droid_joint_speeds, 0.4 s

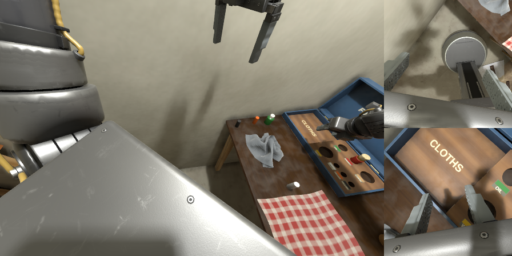R joints 101 32 -117 83 -48 -8 -48, 708 -269 119, 49 8 -87, 16 -99 0, 50. L joints 154 15 -121 100 -70 58 148, 440 149 452, 0 0 -100, -34 -94 0, 110. Torso joints 704. Head 35 55. Camera 109 41 589, 47 33 -82, 57 -82 0

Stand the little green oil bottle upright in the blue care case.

[-0.03, -0.35, -0.01, -0.14, 0.07, 0.09, -0.07, 0.52, 0.00, 0.00, 0.00, 0.00, 0.00, 0.00, 0.00, 0.00, 0.000, 0.00, 0.00]
